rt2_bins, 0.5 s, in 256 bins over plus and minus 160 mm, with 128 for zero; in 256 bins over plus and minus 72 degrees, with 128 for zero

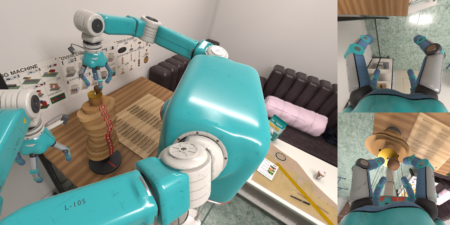R 448 -42 515, -1 1 -100, -69 -72 0, 56, tips 0 -35 123, 34 0 123, 0 35 123, -34 0 123. L 435 265 417, 2 0 -100, -88 -48 -1, 107, tips 0 60 123, 60 0 123, 0 -60 123, -61 0 123. Base. Camera 58 477 917, 13 -75 -65, -95 -28 13

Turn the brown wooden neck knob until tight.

0 129 129 110 128 128 128 182 128 134 128 122 128 128 128 122 128 133 128 128 128 128 128 128 128 128 39 128 128 128 128 128 128 128 128 128 128 128 128 128 128 128
